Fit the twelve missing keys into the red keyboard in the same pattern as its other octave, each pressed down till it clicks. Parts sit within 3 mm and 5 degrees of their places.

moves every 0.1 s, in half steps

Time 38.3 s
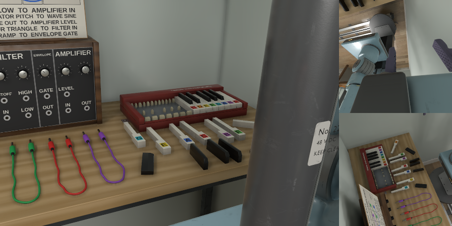C522 R592522432500600499590500543072e558450361

R500500500500500500460
R487510505500500500460
R468528512500500500460
R445548519
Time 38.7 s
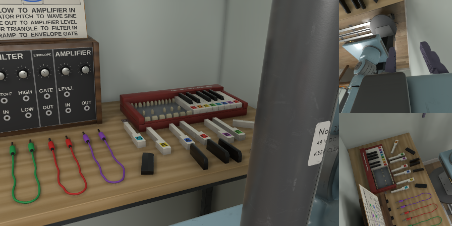C522 R587526433500600499590500543041e558450361

R426564526
R414572529500498500500
R412574529
R413574531
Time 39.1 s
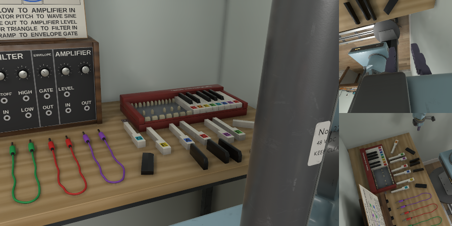C522 R569542439500600499590500544031e560451367

R411576532500498502500
R413574531
R412574529500498500500
R415574531500496500500
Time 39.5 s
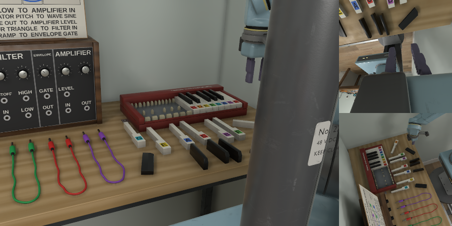C522 R550558446500600499589500546031e562455382

R414574529
R414576529
R417580530502498500500
R425582528
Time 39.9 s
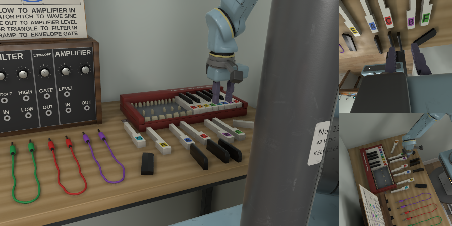C522 R532575453500600499588500548031e558463401

R431588523
R448582517500498502500e470550571
R472564511e482540552
R489540505e489524529
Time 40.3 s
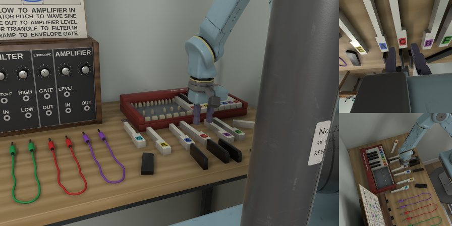C522 R523591456499600499587501549031e551473416

hold
hold
R502498500
hold
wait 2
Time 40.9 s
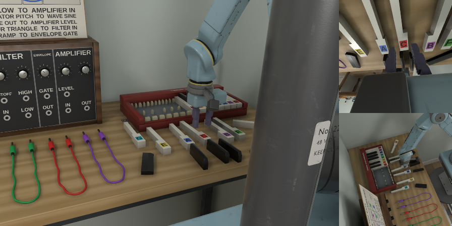C522 R522592456499600499587501549031e551475418

R501516506500500498500
R503532512
R502530510
R503518503
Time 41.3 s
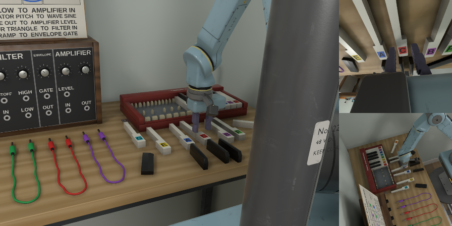C522 R523597457500600499587500549031e550478421

R502514500
R502516500
R500510502
hold
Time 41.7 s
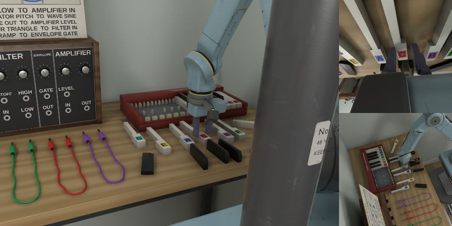C522 R523600457500600499587500549031e549480423

R500500500
hold
R500500500500500500469
hold
hold
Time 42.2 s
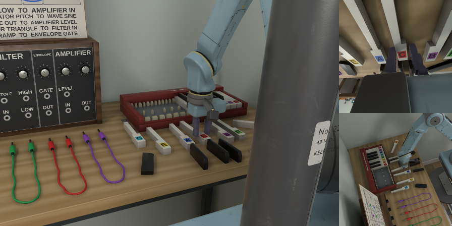C522 R523600457500600499587500549022e549480423

hold
hold
hold
R500496500
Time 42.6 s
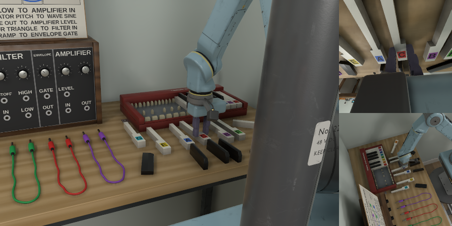C522 R523600457500600499587500549022e549480423

R500474500
R500448500500502500500
R500418498
R494402501
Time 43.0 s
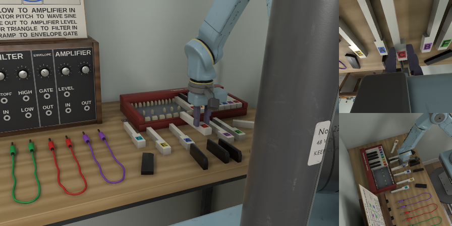C522 R523589457500600499588500548022e551474416

R466418514500502500500
R435446530
R411476542498502499500
R400494547500504500500
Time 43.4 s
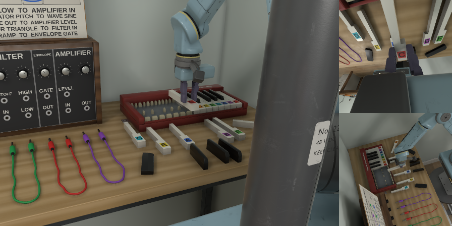C522 R514577462501600499588500547022e546471414

R396502548500504500500
R396502548e444548542
R400508547500502502500
R411520542
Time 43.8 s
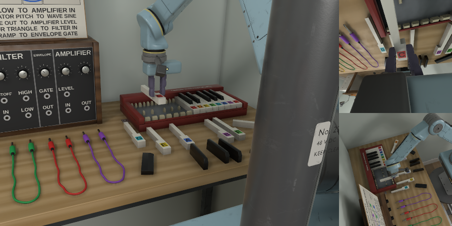C522 R489577474501600499590500544022e534482423

R446534525500502500500
R480542509
R498528500
R502510500
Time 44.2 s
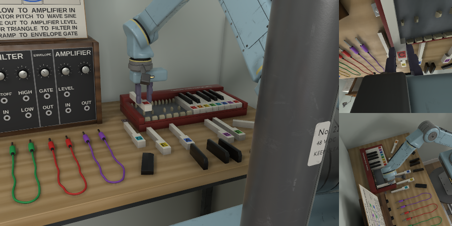C522 R482584477501600499590500544022e528489427

hold
hold
hold
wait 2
R499504506502500500500
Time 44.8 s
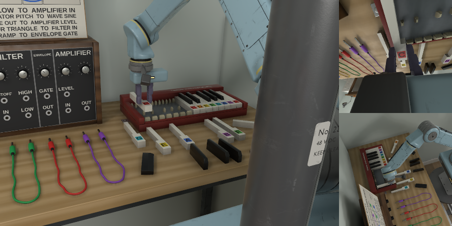C522 R482584477501600499590500544022e528489427

R499508513502498501500
R498514511
R499518506
R499518502
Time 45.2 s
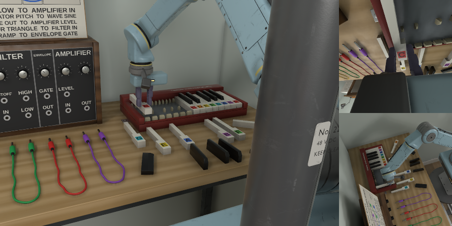C522 R482588479500600500590500544022e528491429

R500516500
R500514500
R500516500
R500514500
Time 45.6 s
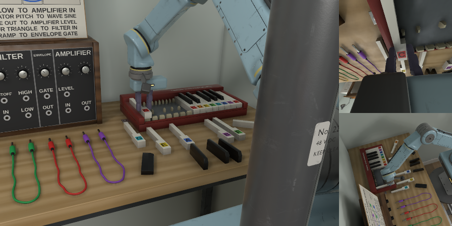C522 R482591479500600500590500545022e527492430

R500510500
hold
hold
hold
R500500500502500500510
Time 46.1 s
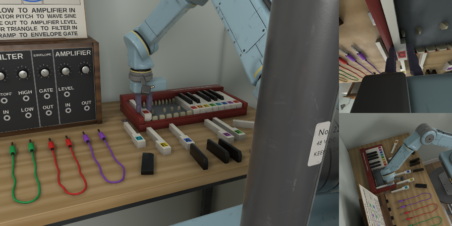C522 R482592479500600500590500544022e527493430

hold
hold
hold
R498498500
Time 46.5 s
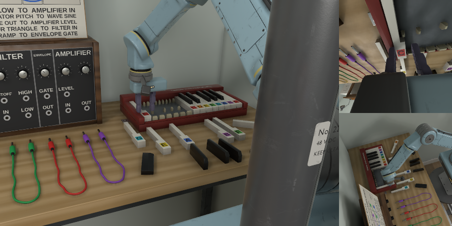C522 R482592479500600500590499544032e527493430

R498494499
R505494503501500496500
R519496510503500489500
R522502513505502486500
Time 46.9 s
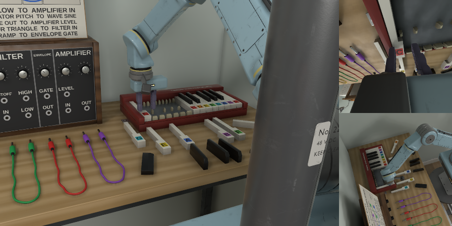C522 R483591480504600502589496544032e525492429

R517506510506502490500
R510512506503500495500
R505518503501500498500
R500520500
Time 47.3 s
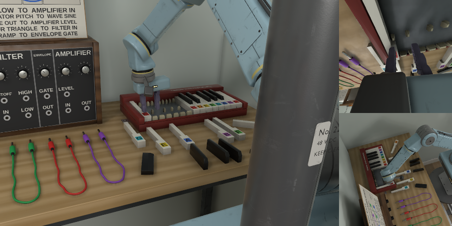C522 R486592481509600504589490544032e524493429

R500522500
R500524500
hold
hold
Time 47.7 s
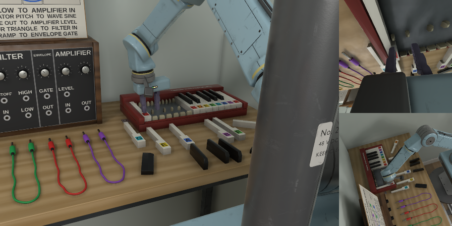C522 R486593481509600505590490543032e524493429

R502494500
R512466499500498498500
R551448498500490500500
R590450497499482502500e578450483
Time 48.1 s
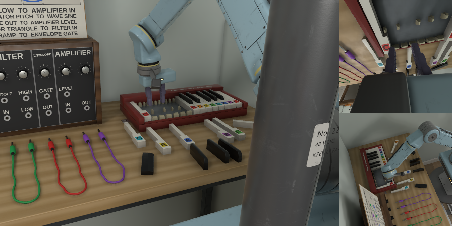C522 R493586481509600505587490548032e527489427

R615472499499474502500
R621490498499466502500
R618498494497462503500
R620500496497460503500
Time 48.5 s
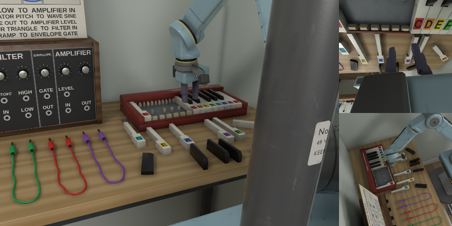C522 R519583480505600504572493569032e547481424

R620500496497460503500
R622500495497458503500
R618500496497458503500
R622500495496458501500e595504483
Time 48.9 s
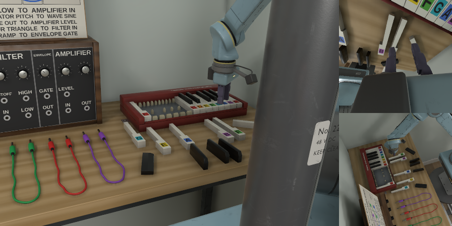C522 R545583479502600503548497588032e566479421

R624500495496460501500e592508482
R623504497496462501500
R616520497496468501500
R604538496498476500500
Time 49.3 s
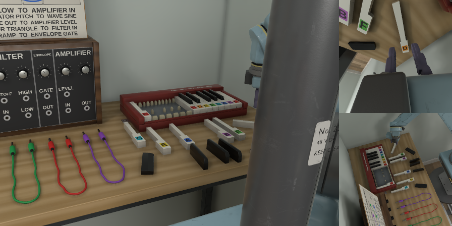C522 R571586478501600500523500597032e585482418

R567548498498486500500
R531548499500494500500
R510534500
hold
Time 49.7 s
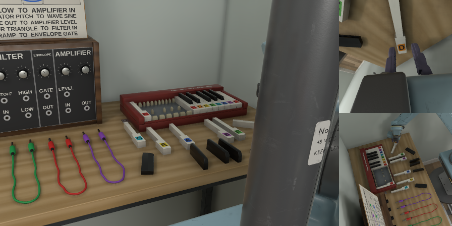C522 R578594478500600500519500598032e591487420

hold
hold
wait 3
R500514500498500500500
R500528498
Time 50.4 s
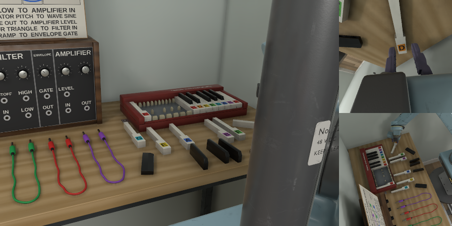C522 R577595478500600499519501598032e591488420

R500530500
R499522502
R499512502
hold
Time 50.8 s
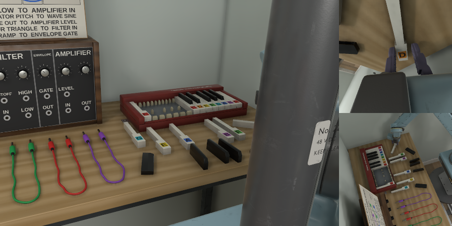C522 R577600478500600499519501598032e591491423

hold
hold
R500500500500500500468
hold
hold
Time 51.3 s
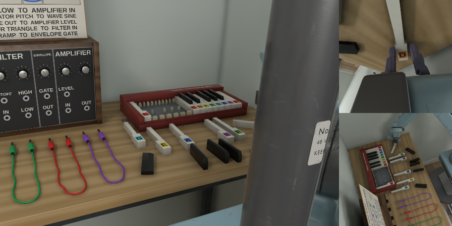C522 R577600478500600499519501598024e591491423

hold
hold
hold
R500496500
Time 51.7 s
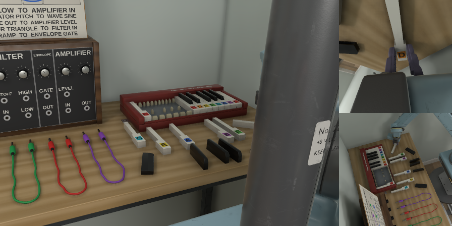C522 R577600478500600499519501598022e591491423

R496474501
R486450501500502500500
R457436500500510500500
R424438502500518500500
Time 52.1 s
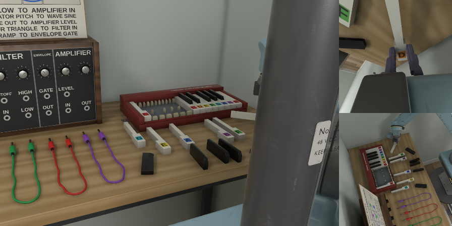C522 R573591478500600499522501598022e588485420

R400452504500526500500
R389472502500532500500e436484509
R385488503500538500500
R384496503500540500500
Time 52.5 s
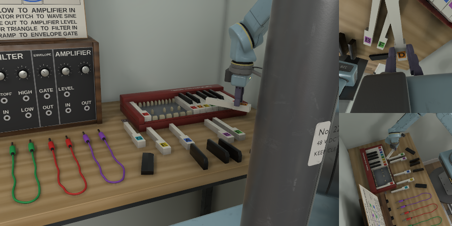C522 R550584479500600500544500590022e574481421

R386498505500540500500
R388500504500542500500
R387500502500542500500
R385500503500542502500
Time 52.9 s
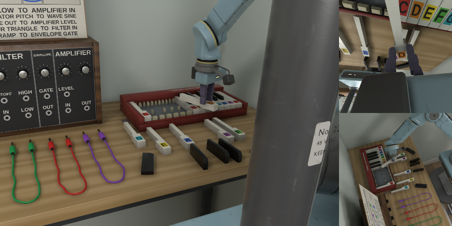C522 R526584479501600499570500572022e557481424

R385500503500540502500
R387502502500536500500
R385504503500530500500
R392506503500524500500
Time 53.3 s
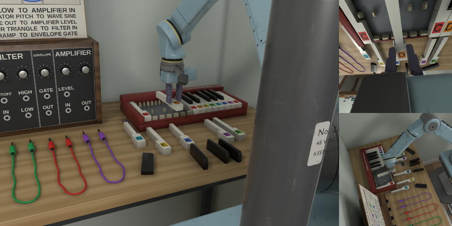C522 R501584480500600500586500551022e539485427

R414508502500516500500e448526513
R443510501
R471506501
hold
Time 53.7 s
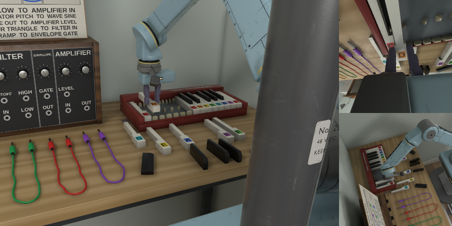C522 R487586481501600500590500544022e531489429

R500500500
hold
hold
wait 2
R501506504
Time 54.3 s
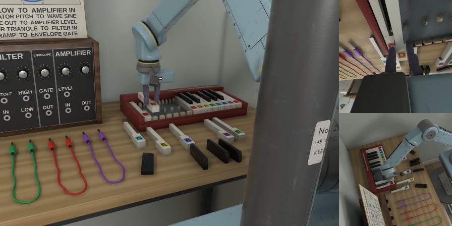C522 R487586481500600500590500544022e531489429

R499514506500498500500
R499518504
R499516502
R500514500
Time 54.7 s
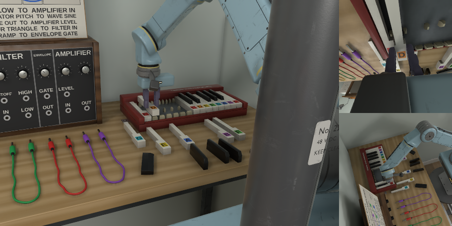C522 R487589481500600500589500545022e530491430

R500516500
R500514500
R498512500
hold
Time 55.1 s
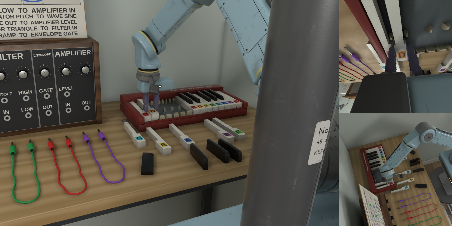C522 R487592481500600500589500545022e530493431

hold
hold
R500500500500500500510
hold
hold
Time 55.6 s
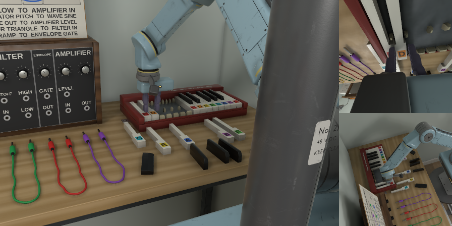C522 R487592481500600500589500545030e529493431

hold
hold
R500496500
R500492500500500498500
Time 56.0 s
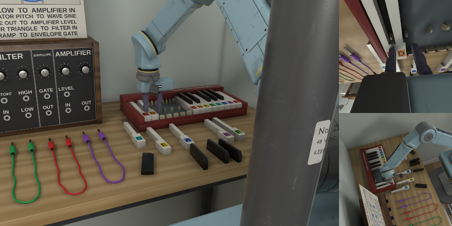C522 R487592481501600500589500545032e530493431

R512492505502502493500
R524498513507502488500
R521502511505502488500
R512506505502500493500
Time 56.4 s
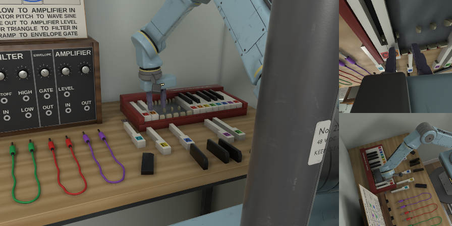C522 R490591483508600503589492544032e528492430

R507514504501500496500
R502520501
R500520500
R500524500
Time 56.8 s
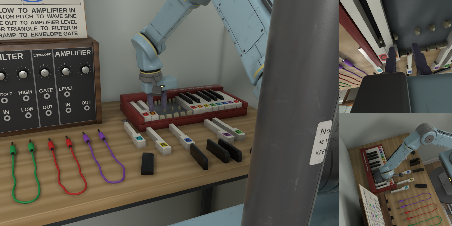C522 R491593484509600504589491544032e527493430

hold
hold
R500494498
R501468487
R505460445499500502500
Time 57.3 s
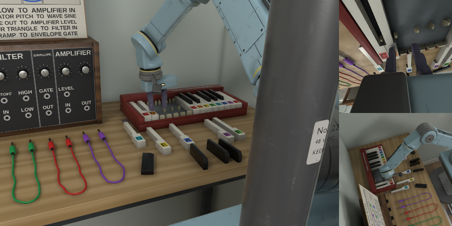C522 R491590483509600503589491544032e527491429

R511470403499500506500
R514488379498500507500
R515498373496500507500e526442446
R514506377496500507500
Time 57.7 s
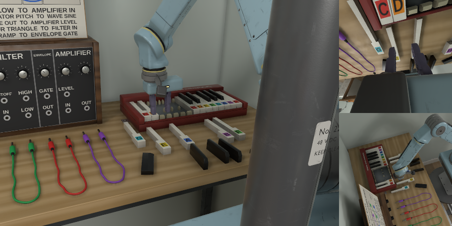C522 R494586459504600502590496544032e532477417

R514514386496500507500
R506532424
R502548473
R501536494498498500500
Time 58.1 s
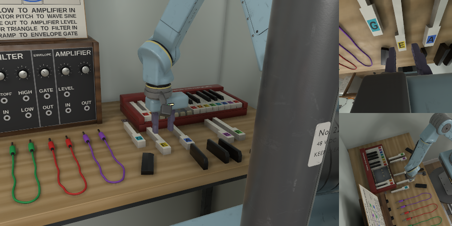C522 R496591443501600500590499544032e531474413

hold
R500500500
hold
hold
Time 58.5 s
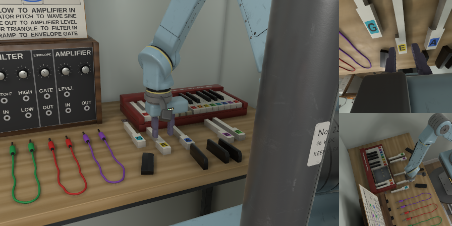C522 R496594442500600500589500545032e531475414

hold
hold
R498512500
R499526502
R500528502
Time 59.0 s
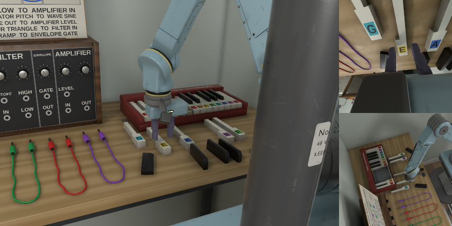C522 R495597443500600499589500545032e529477416

R502522501
hold
R500504500
hold
